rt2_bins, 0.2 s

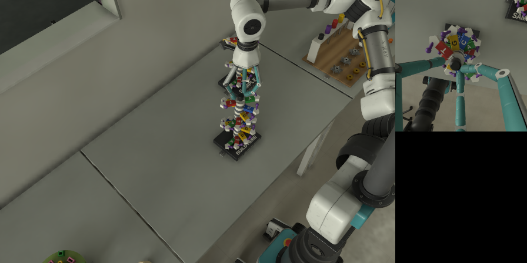R 475 -132 1061, -4 1 -100, -31 -95 0, 21, tips 0 -39 199, 5 2 200, -6 2 200. Base. Camera 35 449 1936, 42 -35 -84, -70 -71 -6

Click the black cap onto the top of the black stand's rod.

0 130 134 131 128 128 128 224 128 128 128 128 128 128 128 128 128 128 128 128
